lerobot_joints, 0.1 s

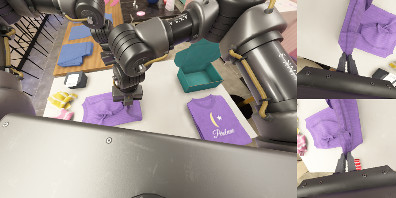R joints 105 -16 -93 113 -67 3 21, 300 138 239, -2 22 -98, 32 -92 -21, 8. L joints 110 34 -111 113 -71 11 16, 498 225 240, 3 -5 -100, -46 88 -6, 7. Torso joints 766. Base. Head 8 62. Camera 114 9 662, 46 6 -88, 14 -99 0
{"right_j1.pos": 105.0, "right_j2.pos": -15.8, "right_j3.pos": -93.4, "right_j4.pos": 112.8, "right_j5.pos": -67.1, "right_j6.pos": 3.1, "right_j7.pos": 21.4, "right_grip.pos": 7, "left_j1.pos": 110.5, "left_j2.pos": 33.6, "left_j3.pos": -111.0, "left_j4.pos": 112.6, "left_j5.pos": -71.5, "left_j6.pos": 11.1, "left_j7.pos": 15.8, "left_grip.pos": 7, "t1.pos": 765.6, "forward.pos": 0.0, "left.pos": 0.0, "turn_left.pos": 0.0, "pan.pos": 7.9, "tilt.pos": 62.0}

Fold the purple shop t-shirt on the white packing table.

{"right_j1.pos": 104.9, "right_j2.pos": -14.0, "right_j3.pos": -93.4, "right_j4.pos": 114.8, "right_j5.pos": -67.5, "right_j6.pos": 2.4, "right_j7.pos": 24.0, "right_grip.pos": 6, "left_j1.pos": 110.4, "left_j2.pos": 30.7, "left_j3.pos": -111.5, "left_j4.pos": 110.3, "left_j5.pos": -70.0, "left_j6.pos": 11.9, "left_j7.pos": 14.1, "left_grip.pos": 6, "t1.pos": 765.6, "forward.pos": 0.0, "left.pos": 0.0, "turn_left.pos": 2.0, "pan.pos": 7.9, "tilt.pos": 62.0}
